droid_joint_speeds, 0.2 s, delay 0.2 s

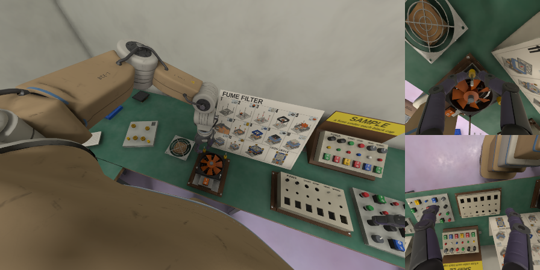R joints 148 59 -131 135 -79 26 69, 271 -365 312, 0 0 -100, 0 100 0, 126, tips 0 -74 146, 0 74 147. L joints 85 18 -114 93 -64 -6 -46, 366 176 69, 0 0 -100, 86 -51 0, 22, tips 0 19 146, 0 -19 146. Torso joints 588. Base. Head 28 55. Camera 81 32 646, 50 27 -82, 47 -88 0

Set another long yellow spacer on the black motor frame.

[0.00, 0.00, 0.00, 0.00, 0.00, 0.00, 0.01, 0.00, 0.000, 0.000, 0.000, 0.000, 0.000, 0.000, 0.30, 0.34, 0.19, 0.47, -0.26, 0.18, 0.35, 0.83, 0.000, 0.000, 0.000, 0.000, 0.000, 0.000, 0.000, 0.000, 0.000, 0.00, 0.00, 0.00]
